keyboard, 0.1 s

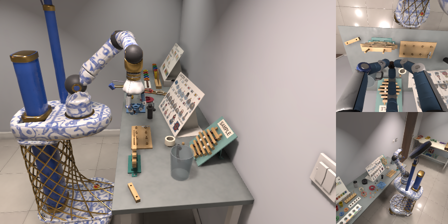R -130 444 882, -2 100 0, 34 0 94, 12, tips 0 -15 146, 11 7 145, -12 7 146. Base. Camera 701, 2 45 89, 100 -5 0

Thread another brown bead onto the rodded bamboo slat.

> r5 w2 x12 index 2 0 1
